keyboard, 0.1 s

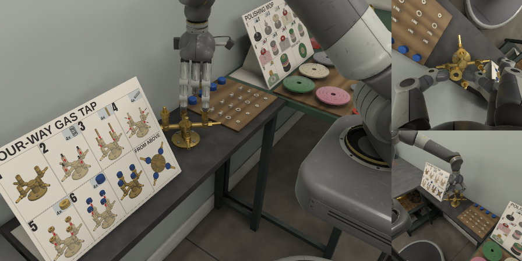R 1 543 920, -1 100 -1, -8 -1 -100, 24, tips 0 -26 157, 30 99 175, 0 21 160, -30 95 175. Base. Camera 727, 0 61 79, 100 0 0

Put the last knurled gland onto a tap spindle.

> a6 f1 s15 q1 x15
